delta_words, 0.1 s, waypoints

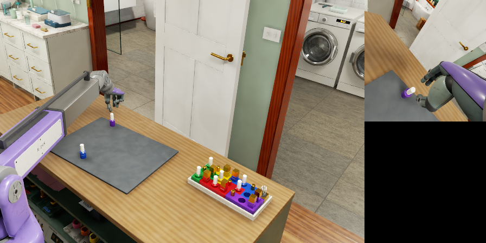R -299 858 1530, 0 100 0, 40 0 92, 30, tips 15 25 122, 24 70 123, 7 70 123, -8 32 78, -18 32 70. Base. Camera 982, 3 52 86, 100 -5 0

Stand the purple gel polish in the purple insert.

R left 8 down 5 away 7 ccw 1 open 1t500499500m500500500r500500500l500500500 B500499500
